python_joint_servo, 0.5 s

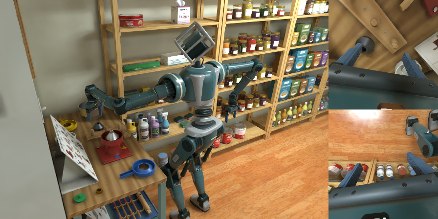R joints 72 128 -147 124 42 -29 18, -4 -449 756, -1 0 -100, 0 100 0, 110. L joints 56 56 -44 64 67 -98 18, 504 504 922, -2 -1 -100, -33 95 0, 100. Torso joints 418. Base. Camera -937 1218 1751, 65 -62 -45, -69 -72 0
right.servo_j([1.255, 2.242, -2.561, 2.161, 0.740, -0.502, 0.315])
right.gripper.move(0.110)
left.servo_j([0.984, 0.986, -0.769, 1.112, 1.168, -1.705, 0.307])
left.gripper.move(0.100)
torso.move(0.418)
base.move(0.000, 0.000, 0.000)

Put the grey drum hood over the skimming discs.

right.servo_j([1.256, 2.242, -2.562, 2.160, 0.739, -0.501, 0.314])
left.servo_j([1.102, 0.699, -0.845, 0.766, 1.026, -1.594, 0.194])
